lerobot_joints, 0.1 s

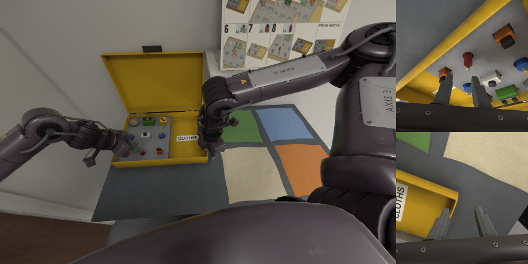R joints 114 39 -114 126 -73 10 70, 372 -131 122, 0 0 -100, -96 -26 0, 42. L joints 60 60 -60 115 -72 -8 79, 480 154 112, 25 -40 -88, 85 52 0, 31. Torso joints 654. Base. Head -15 52. Camera 128 -18 598, 59 -16 -79, -26 -97 0
{"right_j1.pos": 113.6, "right_j2.pos": 38.9, "right_j3.pos": -113.5, "right_j4.pos": 126.2, "right_j5.pos": -72.7, "right_j6.pos": 9.7, "right_j7.pos": 69.8, "right_grip.pos": 38, "left_j1.pos": 59.9, "left_j2.pos": 59.9, "left_j3.pos": -59.5, "left_j4.pos": 115.1, "left_j5.pos": -71.6, "left_j6.pos": -7.6, "left_j7.pos": 78.9, "left_grip.pos": 28, "t1.pos": 654.2, "forward.pos": 0.0, "left.pos": 0.0, "turn_left.pos": 0.0, "pan.pos": -15.1, "tilt.pos": 51.9}

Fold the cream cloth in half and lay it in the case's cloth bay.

{"right_j1.pos": 113.8, "right_j2.pos": 38.9, "right_j3.pos": -113.4, "right_j4.pos": 126.4, "right_j5.pos": -72.8, "right_j6.pos": 9.9, "right_j7.pos": 69.8, "right_grip.pos": 38, "left_j1.pos": 69.5, "left_j2.pos": 55.5, "left_j3.pos": -66.6, "left_j4.pos": 117.6, "left_j5.pos": -79.1, "left_j6.pos": -6.6, "left_j7.pos": 86.2, "left_grip.pos": 45, "t1.pos": 653.4, "forward.pos": 0.0, "left.pos": 0.0, "turn_left.pos": 0.0, "pan.pos": -14.9, "tilt.pos": 51.9}
